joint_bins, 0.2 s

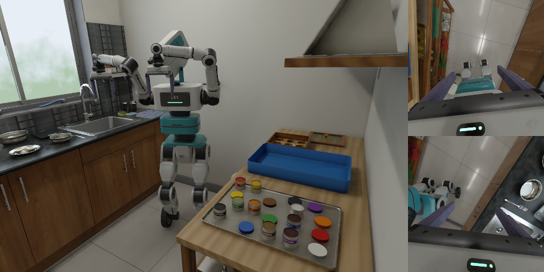R joints 136 -4 65 107 38 97 63, 137 -507 359, 0 0 -100, 0 -100 0, 128. L joints 147 4 -97 80 -33 98 -104, 302 -38 394, 0 0 -100, 0 -100 0, 128. Torso joints 332. Base. Camera 1683 449 614, -93 -16 -32, -16 99 -3

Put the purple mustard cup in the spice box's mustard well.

127 128 129 128 129 128 129 255 127 127 128 127 128 128 127 255 128 132 128 129
